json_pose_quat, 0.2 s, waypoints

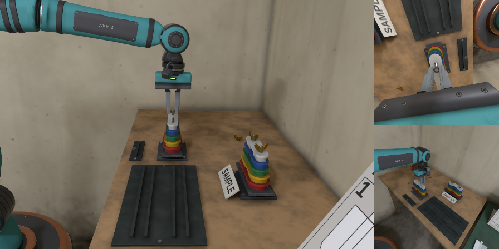R 628 200 165, 0 1 -100, -98 -21 0, 15. Camera 830 -779 465, -15 93 -33, 99 17 3
{"arm": {"position": [0.628, 0.200, 0.165], "rotation": [0.001, -0.776, 0.630, 0.002], "gripper": 0.015}}

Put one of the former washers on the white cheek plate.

{"arm": {"position": [0.629, 0.201, 0.161], "rotation": [0.000, -0.776, 0.630, -0.002], "gripper": 0.007}}
